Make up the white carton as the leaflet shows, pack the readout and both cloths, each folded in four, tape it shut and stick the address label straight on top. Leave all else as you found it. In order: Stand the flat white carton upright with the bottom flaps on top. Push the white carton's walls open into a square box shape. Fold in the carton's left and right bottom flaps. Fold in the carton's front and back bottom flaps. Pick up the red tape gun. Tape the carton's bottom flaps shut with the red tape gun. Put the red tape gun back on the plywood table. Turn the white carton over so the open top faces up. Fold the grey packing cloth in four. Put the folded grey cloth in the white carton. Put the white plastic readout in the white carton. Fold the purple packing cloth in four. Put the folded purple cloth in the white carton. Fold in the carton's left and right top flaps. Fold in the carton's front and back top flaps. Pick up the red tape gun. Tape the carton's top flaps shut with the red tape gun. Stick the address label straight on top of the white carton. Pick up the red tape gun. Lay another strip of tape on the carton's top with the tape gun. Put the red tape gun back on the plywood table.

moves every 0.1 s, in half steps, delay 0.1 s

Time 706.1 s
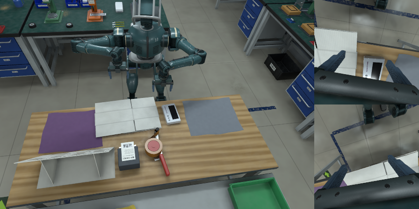C552 R449757509499600499600501508110e381714538 L526763486499600500600501508110e588719527

hold
R489482487496500499500 L506478498
R469456466487500500500 L513444495497500499500
R459440455482500498500 L516422492496500499500
R456438454482500498500 L518420491496500499500
R456438452483500500500 L518420491e496450514
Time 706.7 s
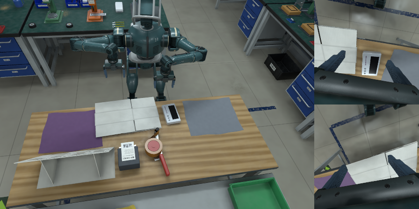C552 R443747502501599490600500508110e379713541 L529751485500600497600501508110e589714528

R457436451481500500500 L518420491497500499500e494440519
R456436452480500498500 L518418491496500499500e493438522
R456436452482500498500 L519420493496500499500e491442522
R457436449483500500500 L518418491e485444522
R457436451481500500500 L518420491497500499500e479442524
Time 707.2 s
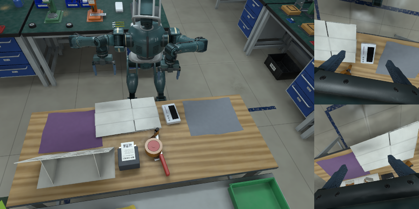C552 R431729489503596473600500508110e377711545 L534728483500600494600500508110e587699533

R456436452481500500500 L520420491496500499500e478442527
R456434452480500498500 L519418493496500499500e474450524
R456434452480500498500 L518418491496500499500e467452522
R456436454481500500500 L518422491e462456520
R467454465487500500500 L515442495497500499500e469470513
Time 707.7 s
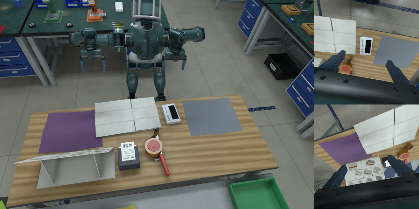C552 R418711476504590457600500508110e378707546 L539705481500600491600500508110e580684540

R486480486494500500500 L506474498
R499496496
hold
R502500499500502500460
R509512501499506492460
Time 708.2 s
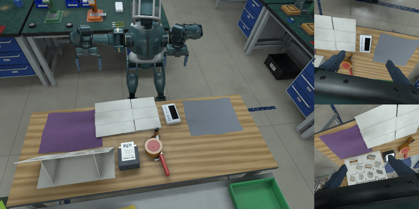C552 R415707473504588453600500508110e379706545 L540700480501599490600500508110e576680542

R518530502500512481460
R523542505501516474460
R525542504501516472460
R525542504500516470468
R523542505500518470500
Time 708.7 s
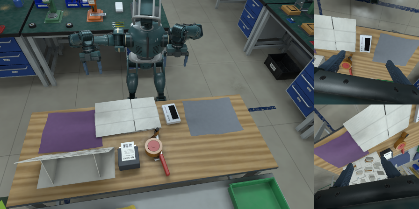C552 R421715473515586452598480496069e375711548 L540700480501599490600500508110e576680542

R523542505501518472500
R525540504501516472500
R524540502501516472500
R524540502501516472500e482522527
R525540504498516471500e485518529
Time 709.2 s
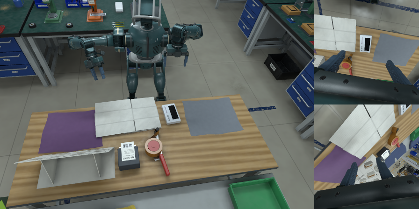C552 R427727474530580449587455480050e370719553 L540700480501599490600500508110e576680542

R522538503499516473500
R522540503501516472500
R524540502501518472500
R522540503501518472500
R522540503500516470500
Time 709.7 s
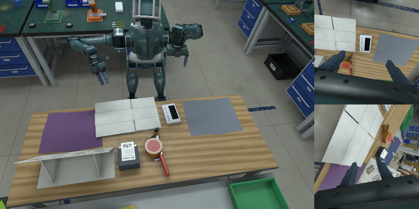C552 R434738475541571443567434467050e367724560 L540700480501599490600500508110e576680542

R522540503498516471500
R522538503499516473500
R522538503501516472500
R522540501501518472500
R517532505506516475500
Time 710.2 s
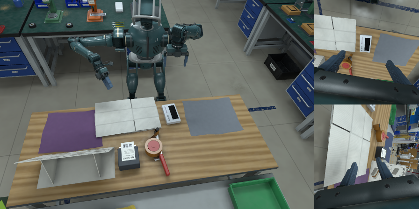C552 R440749475549558435541419458050e364729566 L540700480501599490600500508110e576680542

R510520509514512474500
R507514508519510474500
R505512507521508476500
R505510509521508476500
R505512509521510476500
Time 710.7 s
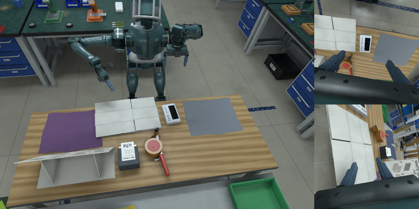C552 R443754477556555438515420442050e364731568 L540700480501599490600500508110e576680542

R505512509521510476500
R506510506519510476500
R507512508519510476500
R505512509520510474500
R505510509520510474500
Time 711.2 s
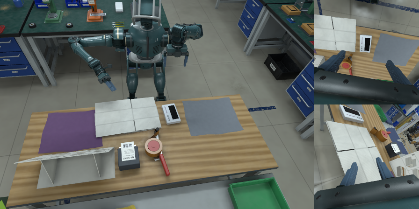C552 R445758479563553443491432427050e363731570 L540700480501599490600500508110e576680542

R506510506521510476500
R506512506519510476500
R505510507519510476500
R505510509521508476500
R505510507519508474500
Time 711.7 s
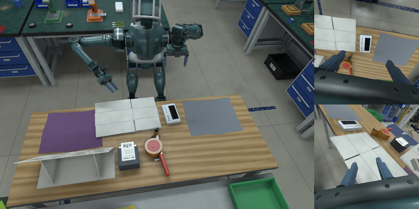C552 R446760481570548447469452418050e363732571 L540700480501599490600500508110e576680542

R505512507519510474500
R505512509521510476500
R507510508521510476500
R506510506521510476500
R505510507519510476500
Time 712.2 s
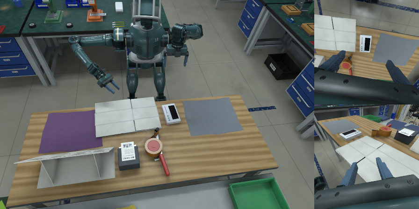C552 R448763483576540448453478414050e363733573 L540700480501599490600500508110e576680542

R505510507519510476500
R505510507520510474500
R505512507521510476500
R505512507519510476500
R505510507519510476500
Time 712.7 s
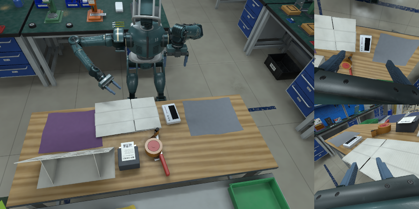C552 R449766485580532448444508418050e363733574 L540700480501599490600500508110e576680542

R502510506521510476500
R505510507521510476500
R505512507521510476500
R505512507520510474500
R505510507519510474500
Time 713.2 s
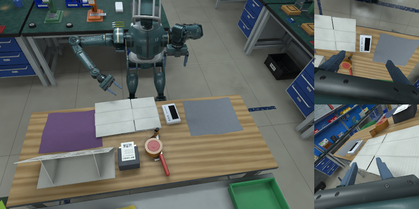C552 R450769487581523446442537428050e363734574 L540700480501599490600500508110e576680542

R505510507519510476500
R505510507521508476500
R505510509521508476500
R505510507521510476500
R506510506520510474500
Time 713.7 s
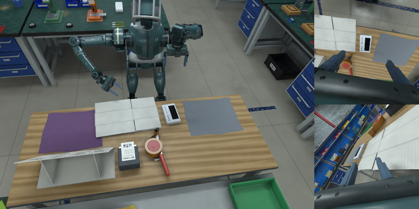C552 R452772489581514443448563442050e363735574 L540700480501599490600500508110e576680542

R504510505520510474500
R504510505521510476500
R505512507521510476500
R505510507521510476500
R502510506521510476500
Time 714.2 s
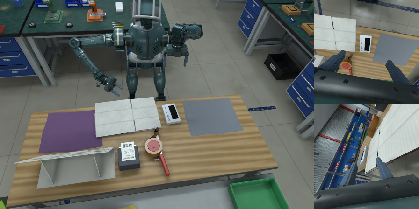C552 R453775490577507437461584462050e363736573 L540700480501599490600500508110e576680542

R502510506519510476500
R504510505520510474500
R504510505520510474500
R505512507521510476500
R503512508519510476500
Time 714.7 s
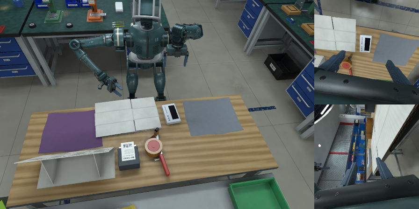C552 R453778491572502431481597483050e363738571 L540700480501599490600500508110e576680542

R502510506519510476500e503502484
R504510505519510476500e503500484
R503506503513508483500e502506493
hold
R500500500501500497500
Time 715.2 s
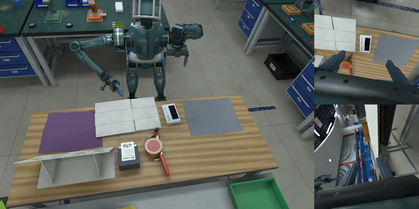C552 R454780493566500425500600499050e364739568 L540700480501599490600500508110e576680542

hold
hold
R500504500500500500490
R505518496
R510534492
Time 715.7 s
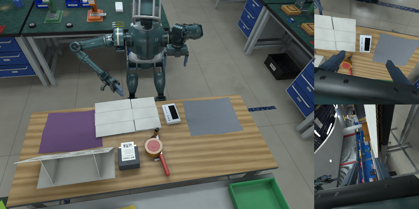C552 R454781493566499425500600500041e364740568 L540700480501599490600500508110e576680542

R513544489
R511540490
R511526483
R511512477
R512508473
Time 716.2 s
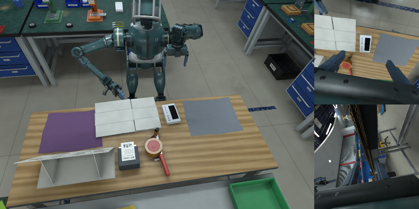C552 R457790489566499425501600499040e367746560 L540700480501599490600500508110e576680542

R510508473501500502500
R510506473
R510504475
R507502485
hold
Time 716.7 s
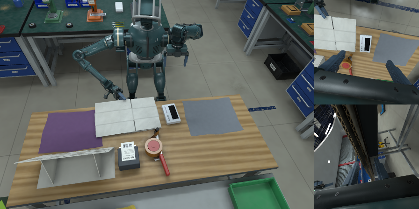C552 R460792482566500425500600500040e370748554 L540700480501599490600500508110e576680542

L500500500
hold
hold
R499500503
R499500504
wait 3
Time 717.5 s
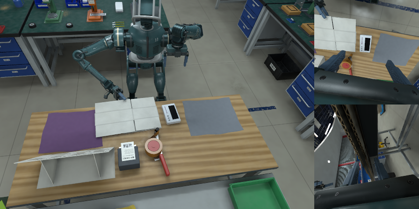C552 R460792482566500425500600500040e370748554 L540700480501599490600500508110e576680542

R500500500500500500495
hold
R500500500500500500495
R500500500500500500495
hold
R500500500500500500495
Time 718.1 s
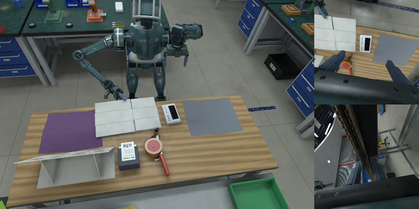C552 R460792482566500425500600500030e370748554 L540700480501599490600500508110e576680542

hold
R500500500500500500495
hold
R500500500500500500495
hold
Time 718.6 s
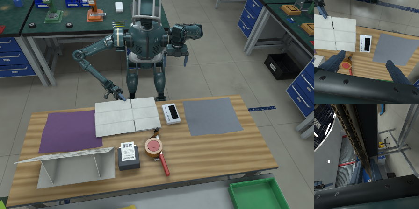C552 R460792482566500425500600500016e370748554 L540700480501599490600500508110e576680542

R500500500500500500495
hold
R500504500500500500497
hold
R500504500502500499497
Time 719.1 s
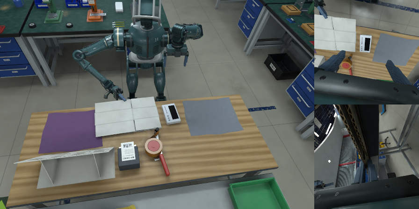C552 R460791482566499425500600499008e370749554 L540700480501599490600500508110e576680542

Re502494493
R500506500503500501500
hold
hold
Re498506507
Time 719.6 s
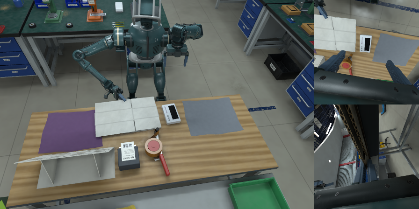C552 R460791482566499425500600499007e371748553 L540700480501599490600500508110e576680542

Re495514517
Re497520520
Re497520520
Re497522522
Re497522522
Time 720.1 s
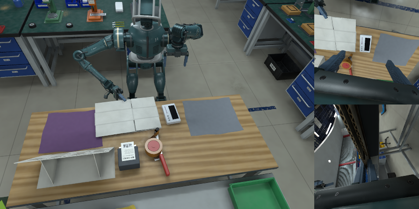C552 R460791482566499425500600499007e370751557 L540700480501599490600500508110e576680542

Re499522522
Re500522523
Re500522523
Re502524523
R501504502e502526525
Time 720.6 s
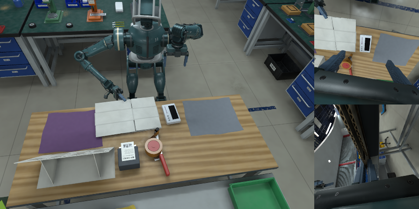C552 R460791482566499425500600499007e370757563 L540700480501599490600500508110e576680542

Re504526524
Re506528523
R502504499e507530525
Re509532526
Re512532528
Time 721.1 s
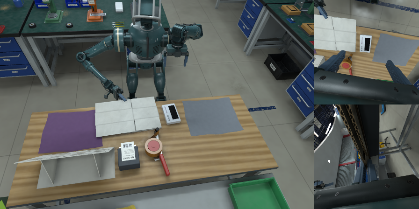C552 R460791482566499425500600499007e371765570 L540700480501599490600500508110e576681542

Re512532528
Re514532527
R500502500e514530527
R500488500509500501500e516532533
R502470499516500503500e525542540
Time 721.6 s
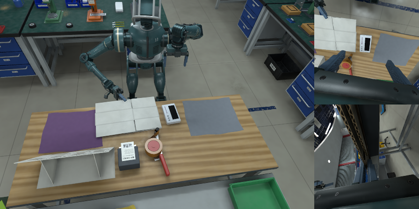C552 R460791482566500425500600501007e374773577 L540700480501599490600500508110e576680542

R502458499518500504500e538556542
R499458498517500505500e545556531
R499460498517500505500e537542510
R499460496517500505500e523524488
R500460494518500504500e512512473
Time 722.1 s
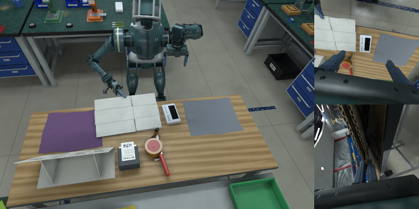C552 R460780482566515427496598517007e383785585 L540700480501599490600500508110e576680542

R501462491518502504500
R501464491517502505500
R500462489517500505500
R500462489517500505500
R500462489517500505500
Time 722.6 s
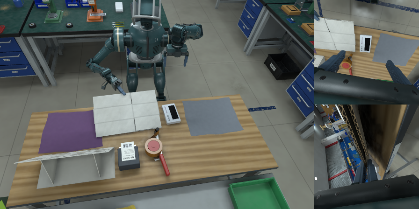C552 R461769479566530431493594534007e384785574 L540700480501599490600500508110e576680542

R500464489517500505500
R502464487517500505500
R502464487517500505500
R502464487517500505500
R503466484517500505500
